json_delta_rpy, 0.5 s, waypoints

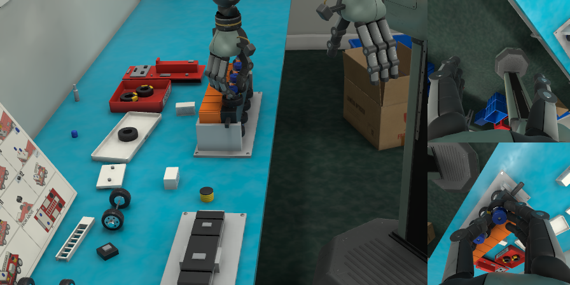R 494 -114 158, 0 0 -100, 99 11 0, 25, tips 0 -21 145, 23 18 146, 0 22 147, -23 19 146. L 421 243 318, 0 0 -100, 0 -100 0, 126, tips 0 76 145, 23 -74 147, 0 -74 147, -23 -74 147. Base. Camera 1194 1143 808, -40 -78 -49, -87 49 -7

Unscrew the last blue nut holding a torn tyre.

{"right": {"position": {"x": 0.1, "y": -1.1, "z": 0.3}, "rotation": {"roll": -0.4, "pitch": -0.4, "yaw": 28.8}, "grip": 0.05, "thumb": {"thumb_x": 0.0, "thumb_y": 19.0, "thumb_z": -7.6}, "index": {"index_x": 0.0, "index_y": -10.0, "index_z": -2.8}, "middle": {"middle_x": 0.0, "middle_y": -14.5, "middle_z": -4.4}, "ring": {"ring_x": 0.0, "ring_y": -9.3, "ring_z": -3.1}}, "left": {"position": {"x": -0.4, "y": 0.7, "z": 0.1}, "rotation": {"roll": 0.0, "pitch": -0.1, "yaw": 0.0}}, "base": {"forward": -1.0, "left": -0.4, "turn_left": 0.0}}
